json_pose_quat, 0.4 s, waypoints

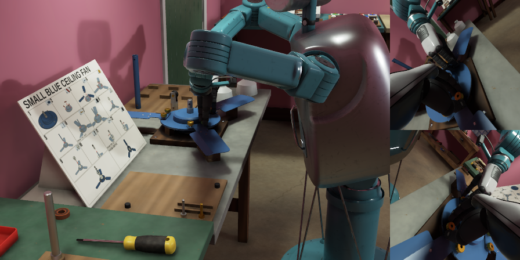R 467 -66 77, 0 0 -100, -1 100 0, 20, tips 15 29 124, 24 64 125, 7 65 125. L 467 55 77, 0 1 -100, -32 95 1, 18, tips 16 -30 124, 24 -64 125, 7 -62 124. Base. Camera 146 1512 616, 22 -91 -36, -97 -23 -2
{"right": {"position": [0.467, -0.066, 0.077], "rotation": [0.001, -0.003, 1.000, -0.002], "gripper": 0.020, "thumb": [0.015, 0.029, 0.124], "index": [0.024, 0.064, 0.125], "middle": [0.007, 0.065, 0.125]}, "left": {"position": [0.467, 0.055, 0.077], "rotation": [0.001, -0.161, 0.987, 0.003], "gripper": 0.018, "thumb": [0.016, -0.030, 0.124], "index": [0.024, -0.064, 0.125], "middle": [0.007, -0.062, 0.124]}, "base": [0.000, 0.000, 0.000]}

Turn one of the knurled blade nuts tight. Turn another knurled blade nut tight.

{"right": {"position": [0.466, -0.066, 0.078], "rotation": [0.001, -0.303, 0.953, -0.001], "index": [0.024, 0.065, 0.125], "middle": [0.007, 0.064, 0.125]}, "left": {"position": [0.467, 0.054, 0.077], "rotation": [0.001, -0.449, 0.894, 0.000], "middle": [0.006, -0.064, 0.125]}}
